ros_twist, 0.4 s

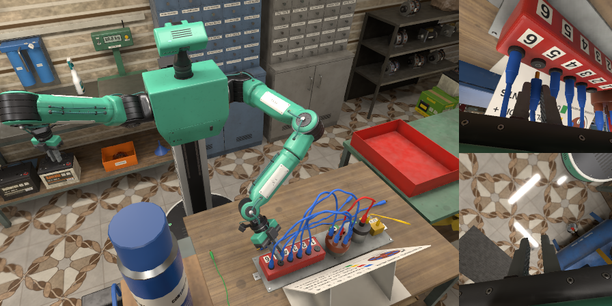R -38 -618 239, 1 0 -100, 50 87 1, 17. L 702 138 112, 61 34 -71, -50 87 0, 15. Base. Camera 1214 -220 1128, -72 25 -65, 35 93 -3

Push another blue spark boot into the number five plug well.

right_twist: {linear: {x: 0.000, y: 0.000, z: 0.000}, angular: {x: 0.00, y: 0.00, z: 0.00}}
right_gripper: {position: 0.017}
left_twist: {linear: {x: 0.001, y: -0.001, z: -0.022}, angular: {x: 0.00, y: 0.00, z: 0.00}}
left_gripper: {position: 0.000}
cmd_vel: {linear: {x: 0.000, y: 0.000}, angular: {z: 0.000}}
